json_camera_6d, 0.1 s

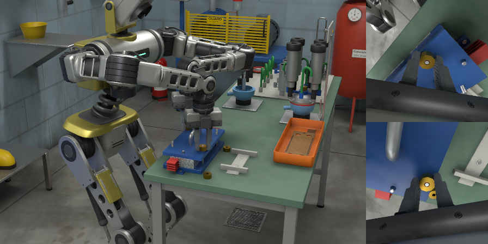R 63 76 1590, 0 93 36, 99 -6 16, 24. L 19 12 1755, 1 93 36, 99 -7 16, 24. Base. Camera 708, 0 -93 -36
{"right": {"position": [0.063, 0.076, 1.590], "rotation": [-0.170, -0.359, 0.918, 0.985, -0.063, 0.158], "gripper": 0.024}, "left": {"position": [0.019, 0.012, 1.755], "rotation": [-0.171, -0.357, 0.918, 0.985, -0.071, 0.156], "gripper": 0.024}, "base": [0.000, 0.000, 0.000]}

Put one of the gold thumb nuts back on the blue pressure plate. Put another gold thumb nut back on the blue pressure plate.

{"right": {"position": [0.064, 0.078, 1.590], "rotation": [0.296, -0.349, 0.889, 0.955, 0.106, -0.277], "gripper": 0.000}, "left": {"position": [0.019, 0.013, 1.754], "rotation": [0.290, -0.348, 0.892, 0.957, 0.096, -0.273], "gripper": 0.000}, "base": [0.000, 0.000, 0.000]}
